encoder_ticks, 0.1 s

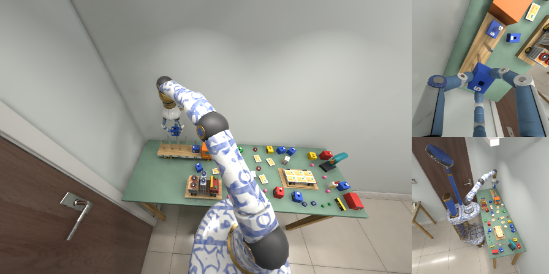R joints -30 54 16 44 -12 85 -138, 548 360 254, -5 0 -100, -100 2 5, 39, tips 0 -23 144, 27 12 146, -27 12 146. Torso joints 577. Base. Camera 19 156 799, 66 4 -75, 6 -100 0
1711,2660,2235,2553,1917,3020,478,39,0,-23,144,27,12,146,-27,12,146,577,0,0,2048

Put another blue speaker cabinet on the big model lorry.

1713,2664,2235,2557,1918,3015,478,24,0,-20,142,9,9,140,-10,9,140,577,0,0,2048
